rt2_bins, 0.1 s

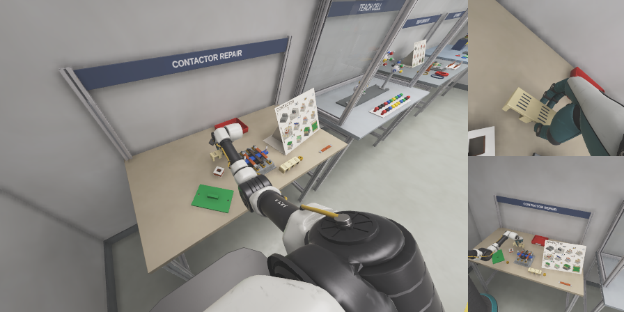R 650 -323 83, 1 -1 -100, 100 2 1, 33, tips 15 23 124, 24 71 125, 6 71 125, -10 43 56, -22 42 51. Base. Head -32 46. Camera 62 -47 708, 59 -36 -72, -52 -85 0

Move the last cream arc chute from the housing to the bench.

0 128 128 120 128 128 128 207 128 128 128 128 128 128 128 128 128 128 128 128 128 128 128 128 128 128 128 128
